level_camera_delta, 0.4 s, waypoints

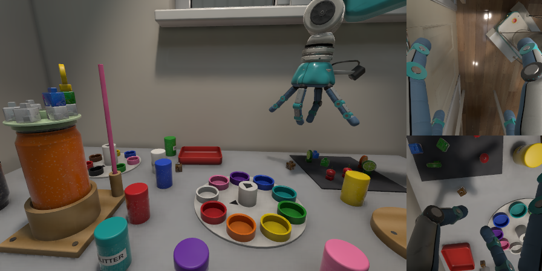R 246 84 438, -1 100 2, -82 0 -57, 27, tips 0 -20 123, 95 0 110, 0 21 123, -94 0 110. L -406 -108 -40, 0 100 0, 74 0 67, 126, tips 0 73 123, 73 0 123, 0 -73 123, -73 0 123. Base. Head -42 16. Camera 233, 0 28 96, 100 0 0

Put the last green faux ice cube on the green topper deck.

R603597547498488498499t500501500i502500498m500499500r498500498 L500500500 B500500500
